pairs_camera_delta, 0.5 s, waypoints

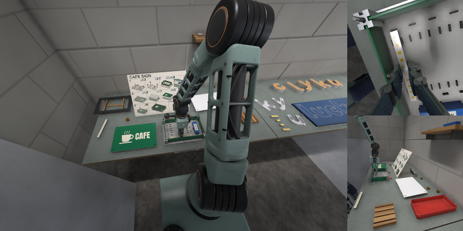R 46 129 751, 2 72 69, -14 -68 72, 13. Base. Head -8 50. Camera 689, 0 -64 -77

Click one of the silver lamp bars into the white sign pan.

position x=+0 y=+0 z=+0 rotation rx=-0.4 ry=-0.1 rz=+0.2 grip=+15 | base forward=+0 left=+0 turn_left=+0.0 | head pan=+0.8 tilt=-0.4
